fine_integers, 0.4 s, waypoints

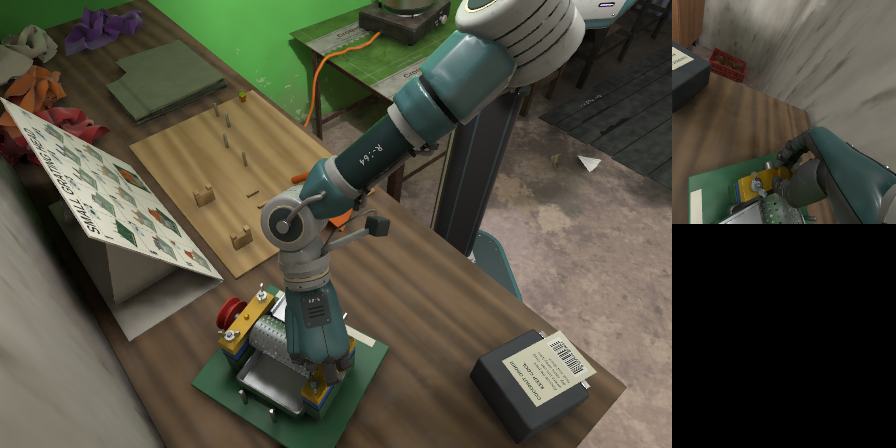R 555 -436 923, -1 0 -100, 99 15 -1, 9, tips 16 34 124, 25 55 125, 6 60 125, -10 43 57, -22 42 52. Base. Camera 837 -440 1556, -64 4 -77, 8 100 -2
55505,-43632,92269,-20381,-23815,171,919,1585,3368,12380,2455,5526,12479,631,6048,12461,-991,4256,5715,-2210,4193,5181,0,0,0

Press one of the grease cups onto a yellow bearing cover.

55375,-43577,91368,-20360,-23790,185,0,1693,5764,11418,2155,4726,12179,572,4754,11900,-1079,4264,5641,-2105,4192,5062,3,0,4
